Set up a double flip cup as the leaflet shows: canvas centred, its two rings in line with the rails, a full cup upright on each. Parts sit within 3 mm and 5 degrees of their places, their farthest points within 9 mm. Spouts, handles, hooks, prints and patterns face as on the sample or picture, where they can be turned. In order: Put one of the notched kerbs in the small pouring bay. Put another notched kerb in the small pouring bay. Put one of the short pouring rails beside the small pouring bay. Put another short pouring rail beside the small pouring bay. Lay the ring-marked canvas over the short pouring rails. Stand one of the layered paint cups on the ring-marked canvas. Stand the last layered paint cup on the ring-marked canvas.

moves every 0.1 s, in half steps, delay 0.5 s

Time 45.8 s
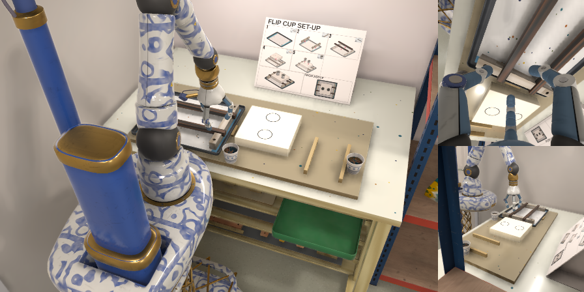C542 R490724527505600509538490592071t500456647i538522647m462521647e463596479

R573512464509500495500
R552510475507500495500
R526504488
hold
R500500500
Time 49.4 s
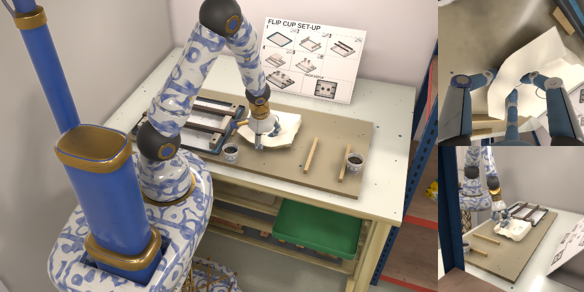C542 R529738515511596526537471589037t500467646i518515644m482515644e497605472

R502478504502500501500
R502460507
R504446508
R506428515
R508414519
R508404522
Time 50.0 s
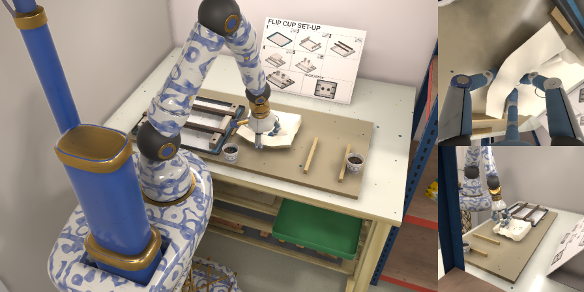C542 R529737515511596526537471588035t500467646i516515644m483515644e497604472

R510398526
R507392529500498500500
R502392530500496500500
R490400528500490500500
R477412528502484501500
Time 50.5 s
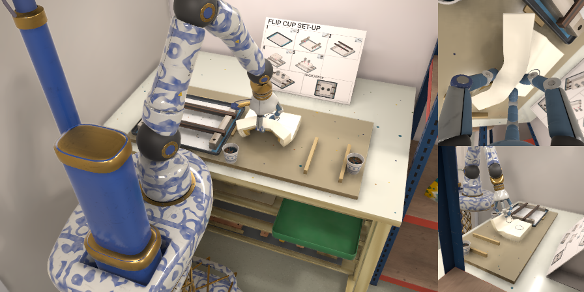C542 R530719519511596527537471588035t500467646i516515644m484515644e484597470

R457432530503476503500
R443452528506470502500
R433470531506464502500
R429484530506462502500
R425494532506460502500
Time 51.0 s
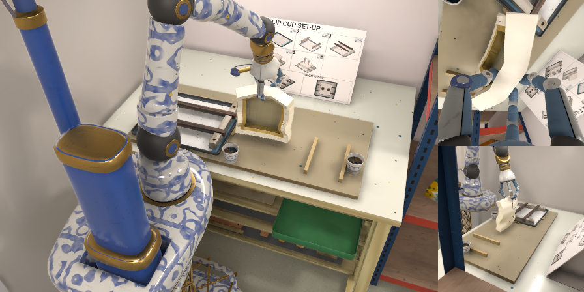C542 R530693526509596527532471590034t500467646i515514644m484514644e471592463

R426498530507462504500
R426500530506462505500
R425500532505460504500
R425500532506460502500
R425500532507460504500
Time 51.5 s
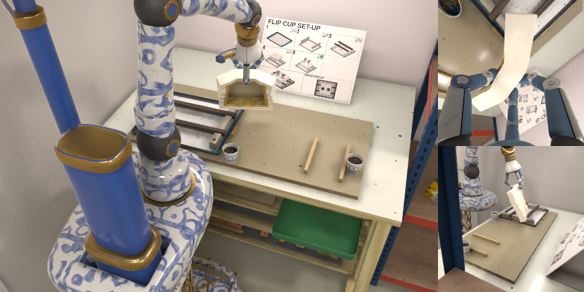C542 R514683534499594533506467594034t500467646i515514644m484514644e465590458

R426500530507462504500
R425500532507462504500
R425500532506460502500
R425502532506460502500
R425506532506462505500
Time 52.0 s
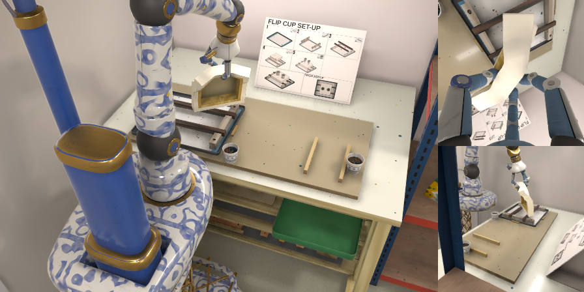C542 R494683542484592535474462589034t500467646i515514643m485514644e463590458

R425506532506462505500
R426506530506462502500
R429506530506462502500
R432506529507464504500
R436508528506466502500
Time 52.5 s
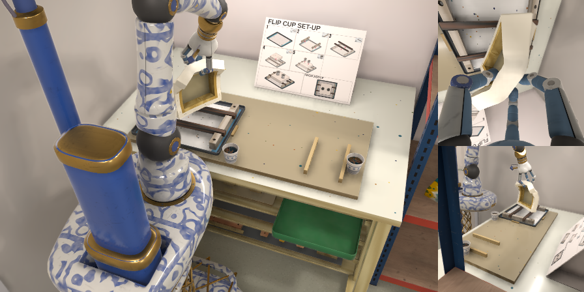C542 R473684550470590532446457572034t500467646i515514643m485514644e463591462

R445506522506472502500
R456504519503478503500
R471502513503484503500
R481500510502490501500
R490500502502496501500
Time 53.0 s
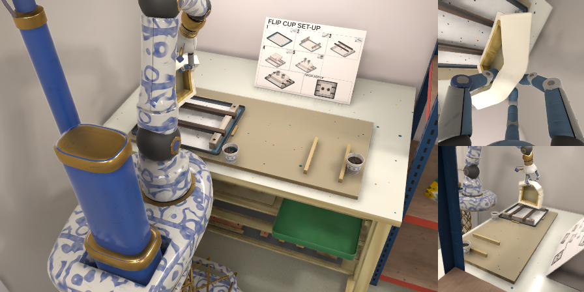C542 R456686557459588525428452550033t500467646i515514643m485514644e465593471

hold
R500498500
hold
R500500500
R503506500
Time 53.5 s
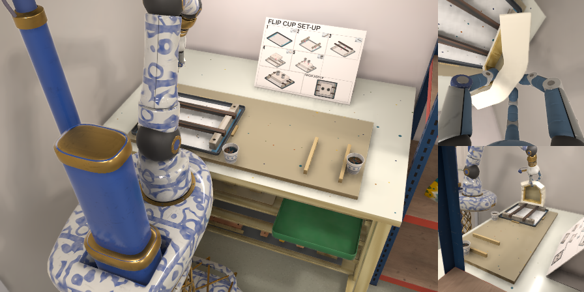C542 R445687561454587519420450534033t500467646i515514643m485514644e466595477

R507512501500498500500
R515522497
R526530493502498501500
R541532485502500504500
R555532478504500508500
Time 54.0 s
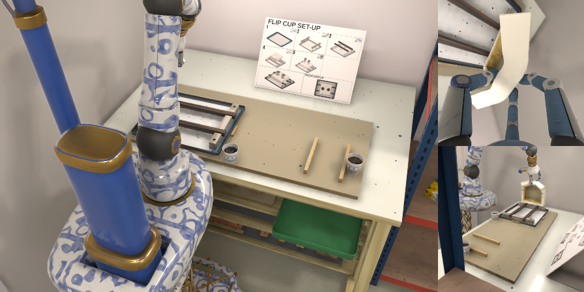C542 R445687561454586519421450534033t500467646i515514643m485514644e466595477

R563536474505500512500
R567540472507500516500
R567542472509500520500e552520512
R564544472511500525500
R563548474513500529500
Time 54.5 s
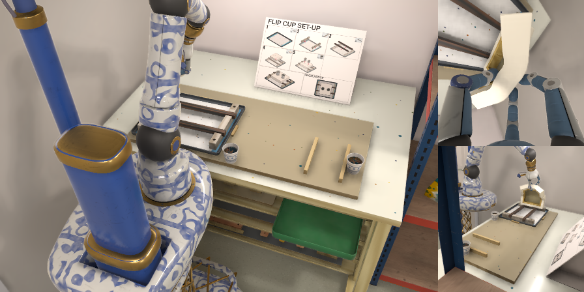C542 R452694559452585520421448533033t500467646i515514643m485514644e470597479

R560550474513500531500
R556552476515500533500
R548550480513500531500
R537542484511500525500
R525530489507500516500
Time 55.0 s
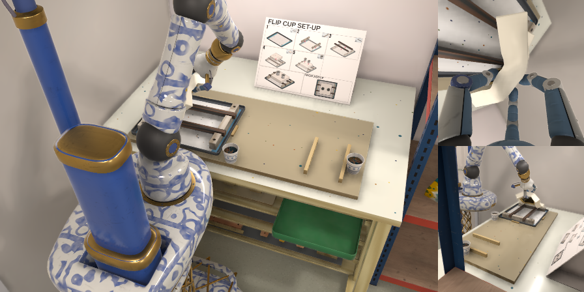C542 R468705553437573526433432528033t500467646i515514643m485514644e483601482

R511514493504500508500
R504504498
hold
hold
R503506497502500504500
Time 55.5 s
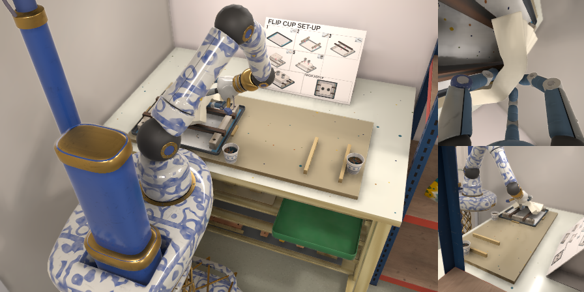C542 R479716548420551533453414519033t500467646i514514643m485514644e505617485

R505514494502500507500
R511520493504500508500
R511524493504500508500
R511524493
R509520495500500503500
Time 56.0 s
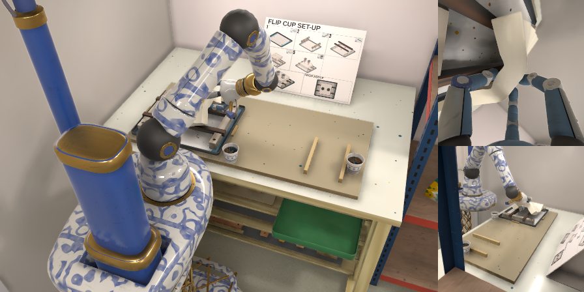C542 R480717548419548533455412518033t500467646i514514643m485514644e509620485

R505514497
R504510498
hold
hold
hold
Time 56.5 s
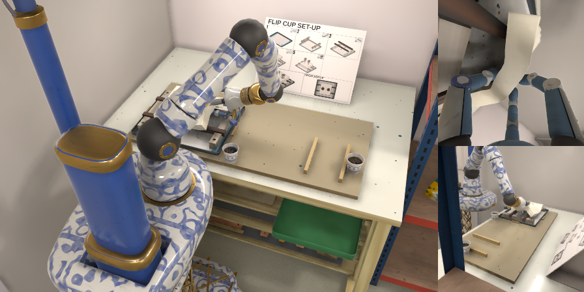C542 R483722546416542535461409516033t500467646i514514643m485514644e514627486

Rt500513496i497494498m504494497
Rt500506498i504499500m496498500
Rt500499500i513504503m488503503
Rt500496500i515505503m485505503
Ri516505503m485504503
R500500500t500497500i510501501m491502501
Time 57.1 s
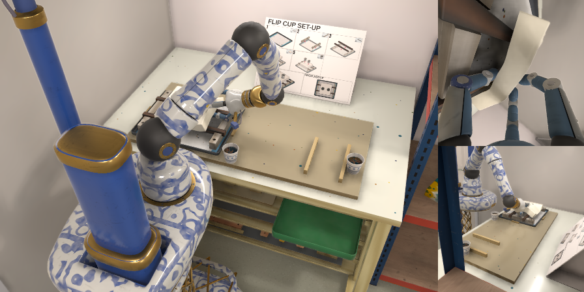C542 R483725546416542535461409516033t500467646i514514643m485514644e516629486

Ri504499500m497500500
Ri500499500
Rt500501500
hold
hold
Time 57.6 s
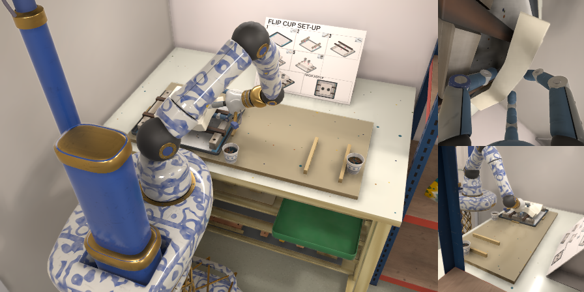C542 R483725546416542535461409516050t500465646i526518646m473518646e516629486

R505496497t500495500i504502500m496502500
R512492495
R519484492
R523476488t500499500
R527466483500500497500
R526460478498500493500
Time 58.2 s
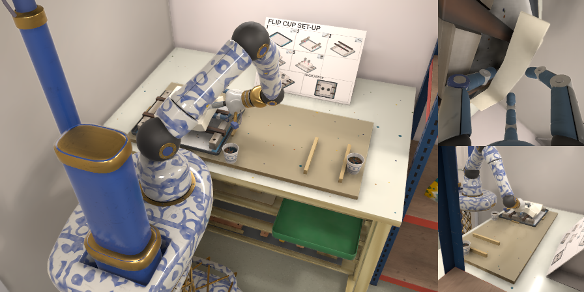C542 R483725546416542535461409516058t500463647i532518646m468518646e516629486

R521466471493500486500t500501500
R515476463491498480500
R513486456487498471500
R511494452485500467500
R508498449485500465500
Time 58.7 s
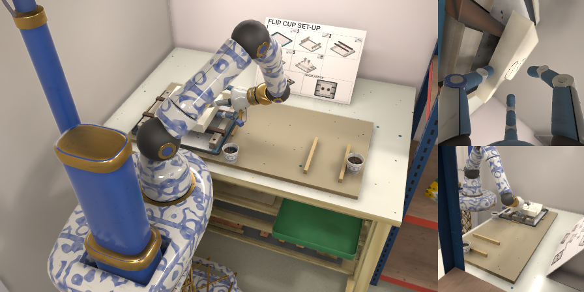C542 R488721544416542535461409516066t500458647i535520646m465520646e515626483

R508500449485500465500
R508502449484500466500
R507504451484500466500
R507506451484500466500
R507508451485498465500
